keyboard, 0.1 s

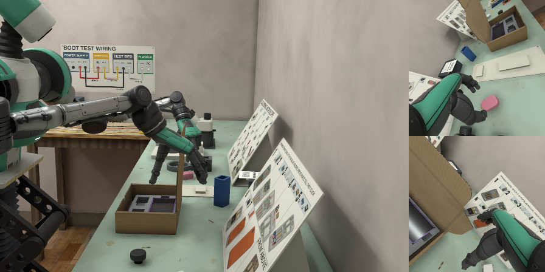R -58 328 992, -1 100 1, 97 1 25, 96, tips 15 -12 123, 21 106 124, 4 106 125, -13 107 122, -28 104 102. L -58 418 1532, 0 100 0, -48 0 88, 52, tips 15 -14 124, 24 -81 125, 6 -80 126, -10 -40 66, -21 -39 60. Base. Camera 1285, 1 22 98, 100 -2 0

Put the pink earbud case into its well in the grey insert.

L> d1 f13 s1
